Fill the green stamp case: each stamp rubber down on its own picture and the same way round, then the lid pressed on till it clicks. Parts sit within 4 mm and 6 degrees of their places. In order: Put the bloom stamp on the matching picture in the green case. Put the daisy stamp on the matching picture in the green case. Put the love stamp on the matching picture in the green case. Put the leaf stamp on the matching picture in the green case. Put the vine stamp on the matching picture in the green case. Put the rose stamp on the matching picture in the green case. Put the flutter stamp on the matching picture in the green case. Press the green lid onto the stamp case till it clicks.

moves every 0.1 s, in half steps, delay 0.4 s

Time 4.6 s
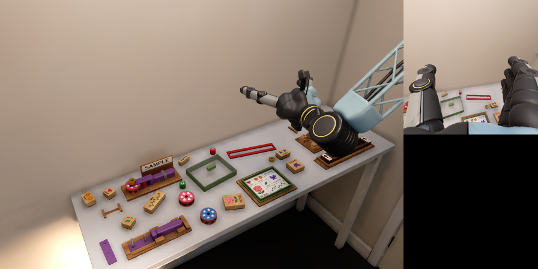C536 R559606458472507596596502527152t500408676i530590678m500590678r470590678e661522406

hold
B503500504
B511500514
B522501528
R494502501 B533501543
B543502554
R497500498 B550503563
B556504571
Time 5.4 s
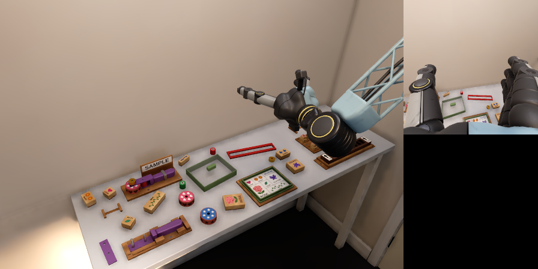C536 R552606457469507595595502531152t500408676i530590678m500590678r470590678e656522408

B558504574
R499500499 B559504574
B556504571
B552503565
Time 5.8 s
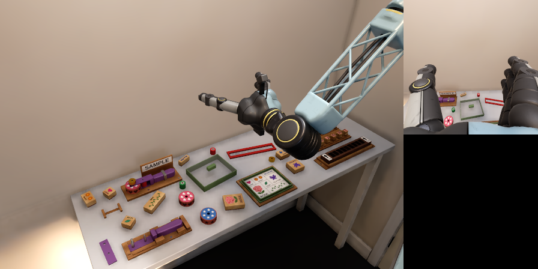C536 R512606446451507587587502549152t500408676i530590678m500590678r470590678e628522418

B544503556
B536502545
R503498501 B525501532
R504498502 B514501515
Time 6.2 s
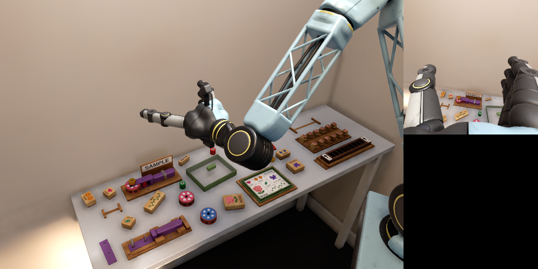C536 R476606428435507576576502565152t500408676i530590678m500590678r470590678e594522423

R506498506
hold
hold
hold
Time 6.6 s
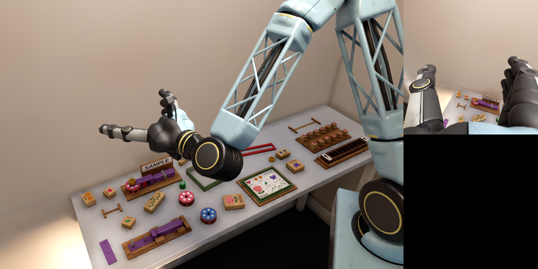C536 R463607420430507571571502570152t500408676i530590678m500590678r470590678e577522423

hold
R500500500
hold
hold
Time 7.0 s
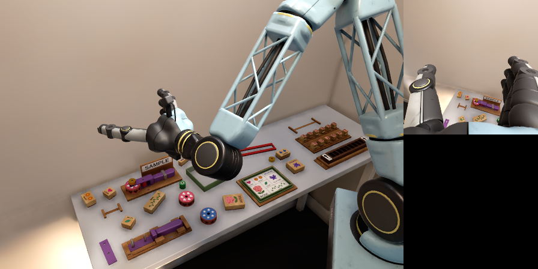C536 R463606420430507571571502571152t500408676i530590678m500590678r470590678e578522423

hold
hold
R500494500e500494500
R500482500e500484500
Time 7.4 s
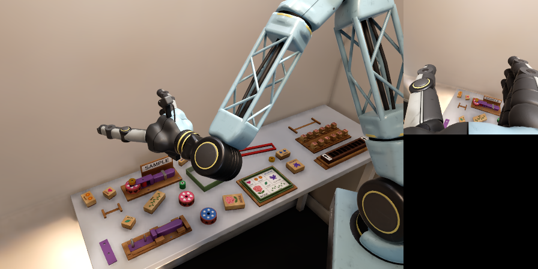C536 R463606420429507571571502571152t500408676i530590678m500590678r470590678e578522423

R500470500e500470500
R500460500e500460500
R500452500e505452497
R500444500e509448492
R503450501e507452496
R500454500e502454499
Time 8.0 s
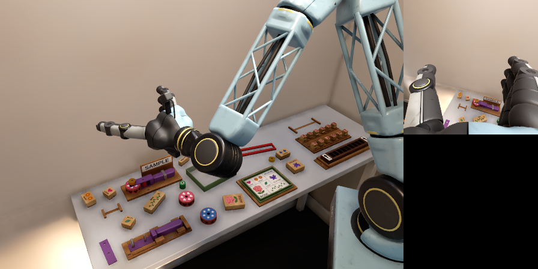C536 R463601420429507571571502571152t500408676i530590678m500590678r470590678e578517423

R500458500e498456501
R499454498e498454501
R502454499e498454501
R500454500e500454500
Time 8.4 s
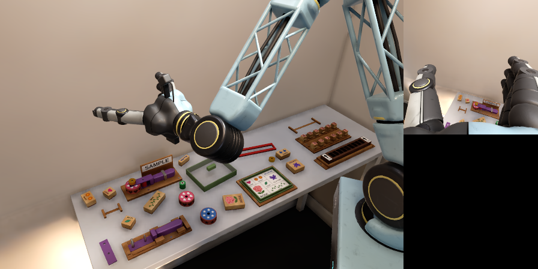C536 R463592420430507571571502571152t500408676i530590678m500590678r470590678e579507422

R500454500e502454499
R500456500e498456501
R500452500e500454500
R500454500e500454500
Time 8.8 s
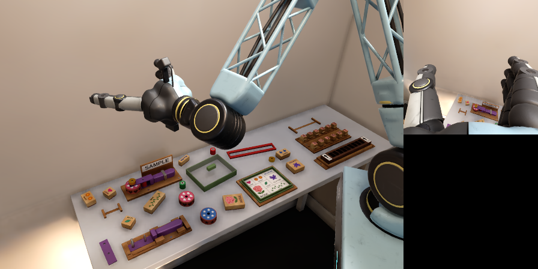C536 R463583420429507571571502571152t500408676i530590678m500590678r470590678e579498422

R500456500e500456500
R500458500e498458501
R500458500e498458501
R500456500e498456501
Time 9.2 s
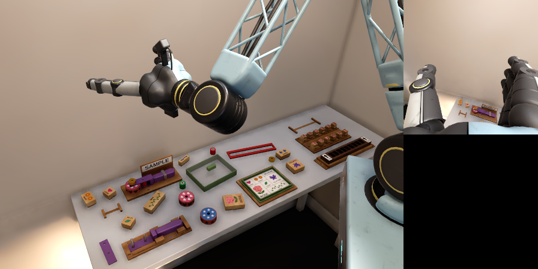C536 R463573420429507571571502571152t500408676i530590678m500590678r470590678e579488422

R502456499e498456501
R500458500e497458502
R500466500e490464506
R500478500e488474507
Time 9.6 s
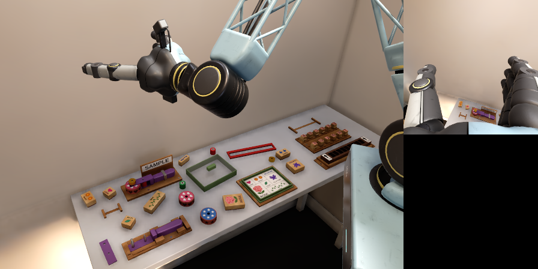C536 R463565420429507571571502571152t500408676i530590678m500590678r470590678e579480422

hold
hold
R500498500
hold
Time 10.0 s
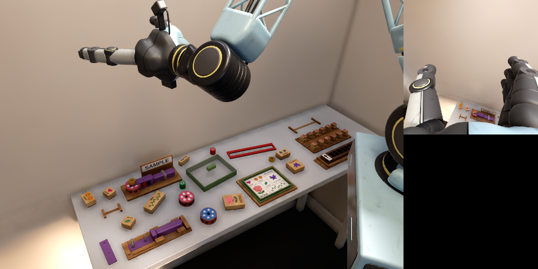C536 R463557419429507570571502571152t500408676i530590678m500590678r470590678e578472423

hold
hold
R494516517499500498500t500503500i500497500m500497500r500497500
R490536536496502498500t500507500i500493500m500493500r500493500
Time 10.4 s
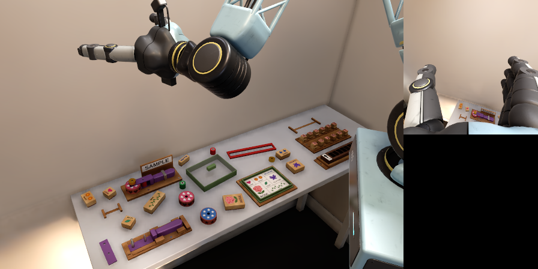C536 R463557419429507571571502571152t500408676i530590678m500590678r470590678e578472423

R498562557494504494500t500510500i500491500m500491500r500491500
R511580567493504492500t500510500i500490500m500490500r500490500
R526586568492504491500t500509499i500490499m500490499r500490499e498544561
R533588569491504492500t500508499i500489499m500489499r500489499
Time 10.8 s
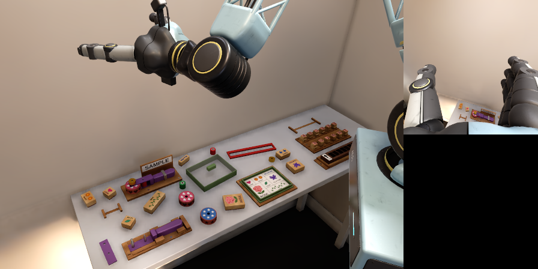C536 R463558421430508571571501570152t500409676i530588678m500588678r470588678e576474426

R538586570490506490500t500507500i500490500m500490500r500490500
R542584566490504490500t500506500i500496500m500496500r500496500
R548582563490506490500t500507500i500496500m500496500r500496500
R552582562490506490500t500499500i500498500m500498500r500498500
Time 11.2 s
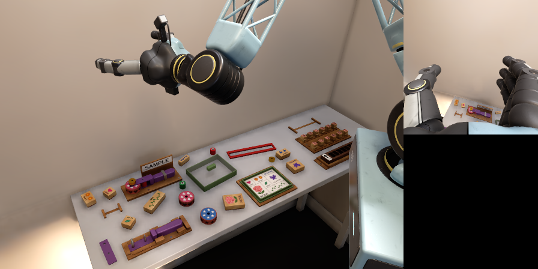C536 R465574434432515572573501568130t500421676i530575678m500575678r470575678e575483437

R555582563488506491500t500505501i500493500m500493500r500493500e532536551
R558580561488506491500t500499499i500499500m500499500r500499500e538536550
R563578558488506491500t500504499e540536546
R566578554490506490500t500505500i500499500m500499500r500499500e540532542
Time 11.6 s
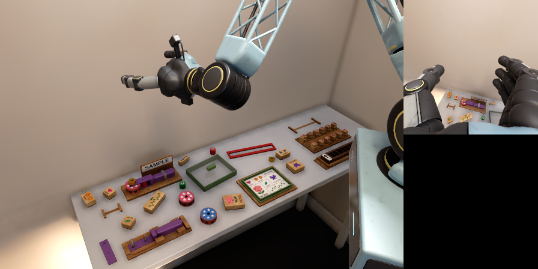C536 R475594449437525573576501565115t500429676i530567678m500567678r470567678e578489447

R567576552490506490500t500503500i500501500m500501500r500501500e543530538
R570576550488506491500e544530537
R574576548488506491500e548530535
R574576545488504491500e550532536
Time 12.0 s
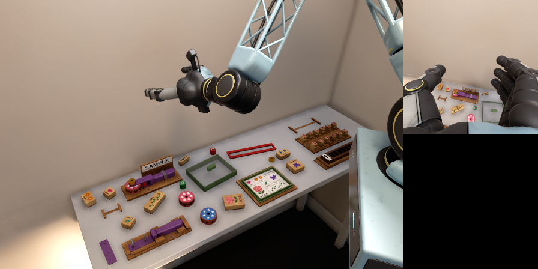C536 R486608460441533573578501562112t500430676i530565678m500565678r470565678e586497456

R578576543490504490500e553532532
R579574540490506490500e552530530
R583574535488506491500e555534528
R582572531488506491500e557534527
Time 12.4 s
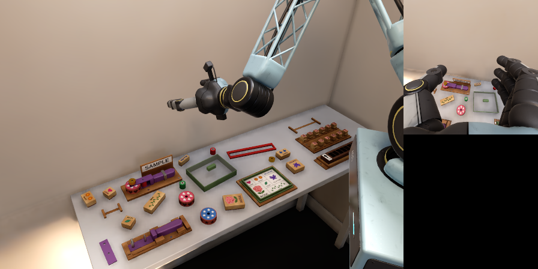C536 R500623470446543573581501559110t500432676i530565678m500565678r470565678e595504464

R584574530489506493500e556536525
R584574526489506493500e557538523
R586574522489504493500
R588574516489504493500
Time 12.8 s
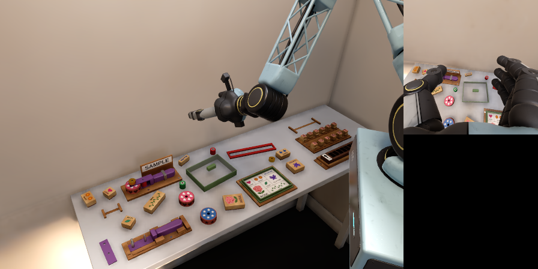C536 R516639478451551571583501556110t500433676i530565678m500565678r470565678e606511470

R590574515489504493500
R587574510489506493500
R588574505492506493500
R587574498492504493500
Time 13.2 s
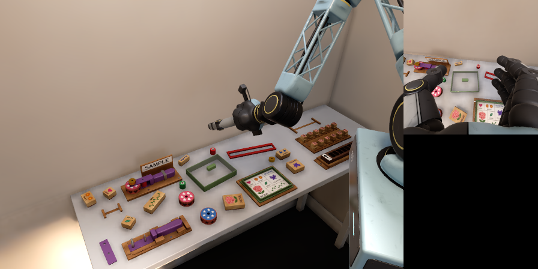C536 R536656484457560568585501553110t500433676i530565678m500565678r470565678e618519475

R584570493492504493500
R576562488493504495500e556548509
R558546480
R542530481496502498500
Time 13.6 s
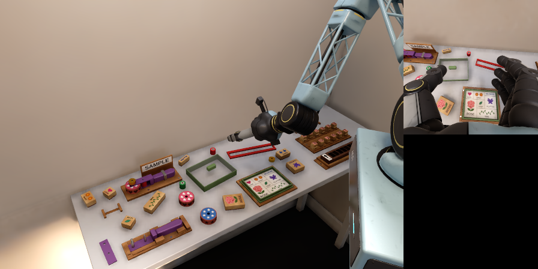C536 R553671485462566565586500551110t500433676i530565678m500565678r470565678e630529478

R522514485
R506506494
hold
hold
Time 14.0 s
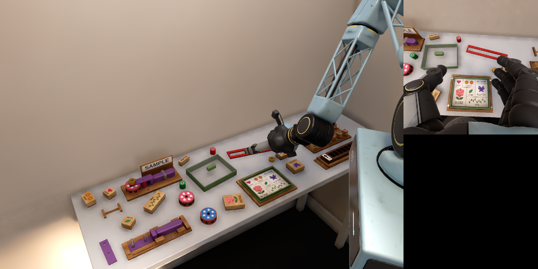C536 R565681482464569563587500549110t500433676i530565678m500565678r470565678e639537479

hold
hold
hold
R487500505497488499500t500501500i500498500m500498500r500498500
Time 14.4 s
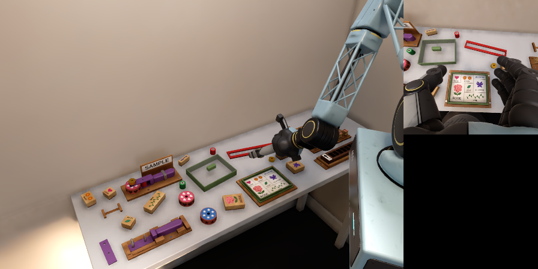C536 R567682481465569563587500549110t500433676i530565678m500565678r470565678e639538479

R473498513495476496500t500504500i500495500m500495500r500495500
R459498521492462493500
R451498523490452490500t500504500i500495500m500495500r500495500
R450498526489448488500
R452498525490446487500t500502500
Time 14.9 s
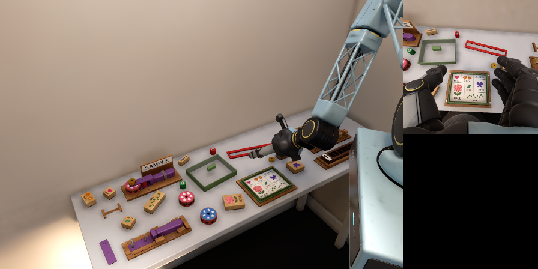C536 R565682482462570560585500553109t500433676i530565678m500565678r470565678e638535479

R452498525490446487500t500502500
R454498524492446486500t500499500
R457498525494446485500t500503500i500497500m500497500r500497500
R456498523495446484500t500501500i500499500m500499500r500499500
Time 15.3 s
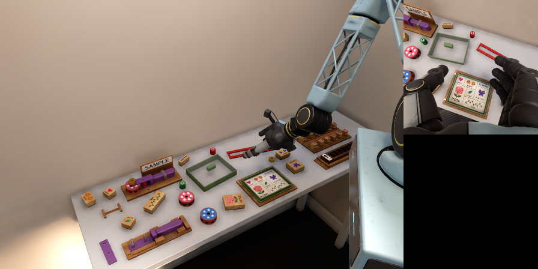C536 R554682487450577539560499580100t500437676i530559678m500559678r470559678e633523475

R457498522495448484500t500503500i500499500m500499500r500499500
R456498520496448486500t500501500i500501500m500501500r500501500
R457498522499448487500
R457498522501448486500
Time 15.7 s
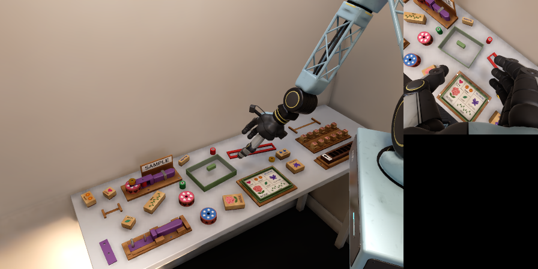C536 R545682491448584516527498596097t500438676i530558678m500558678r470558678e631520474

R457498522503448485500
R456500520504448484500
R457500518505448485500
R457500518506448487500
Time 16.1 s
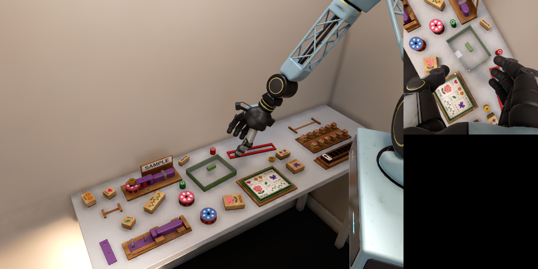C536 R536682495454589497490498600096t500439676i530558678m500558678r470558678e631526476

R457500518508448486500
R457500518509448488500e445526513
R454500517510448490500e444526511
R459500517512448489500e442522508
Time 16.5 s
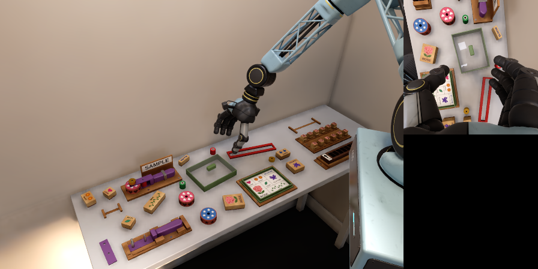C536 R528682498467593486455498589097t500439676i530558678m500558678r470558678e623532480

R459498517513448490500
R456500516514448492500
R456500516515448494500
R458502515515448494500
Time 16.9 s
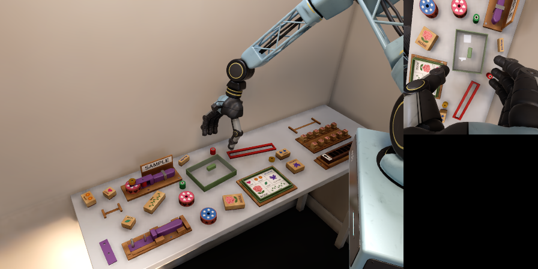C536 R520682501479596482429497570097t500439676i530558678m500558678r470558678e612537482

R457504513516448495500e446512499
R459508512516448495500e453516499
R460508511517448497500
R461510509516448500500
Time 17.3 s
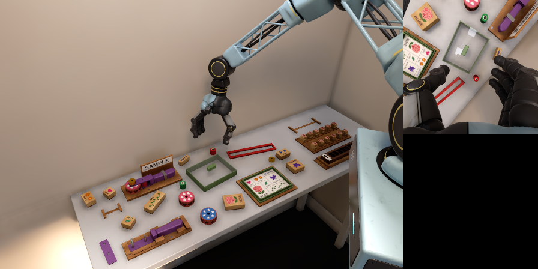C536 R511682505491599486406496535097t500439676i530558678m500558678r470558678e601540483

R461514509515450503500
R461518509515450503500e472518500
R461524513516448504500
R463530512515448505500
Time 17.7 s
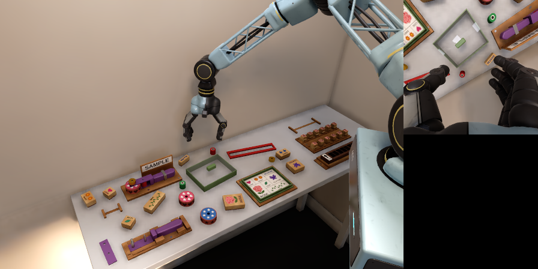C536 R503683507496600495400496498097t500439676i530558678m500558678r470558678e592543482

R468538512514448508500
R470544513514448508500e498542508
R476548514512450509500e503546510
R482548513510456510500e508544509
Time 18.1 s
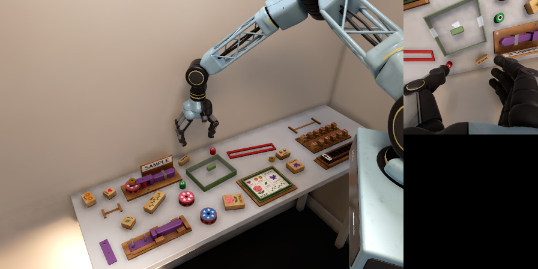C536 R495688510494600503407496463097t500439676i530558678m500558678r470558678e587548483

R490540510508466509500e509536508
R496530505506476506500e513528506
R499516503502486503500e509516504
Re503504501
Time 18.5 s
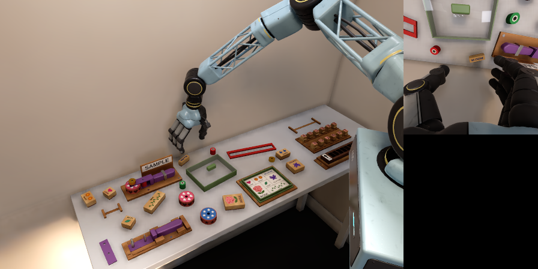C536 R490696512487599508424495436097t500439676i530558678m500558678r470558678e586557484

R498500501501500502500
hold
hold
hold
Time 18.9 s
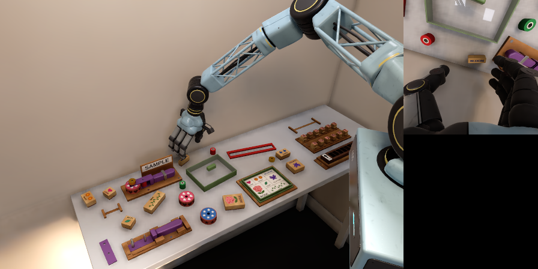C536 R489702513483598508435495424097t500439676i530558678m500558678r470558678e588561485

R498510504497502499500t500497500i500504500m500504500r500504500
R492522507495502496500t500496500i500505500m500505500r500505500
R491532508495502496500
R491536505e489540502
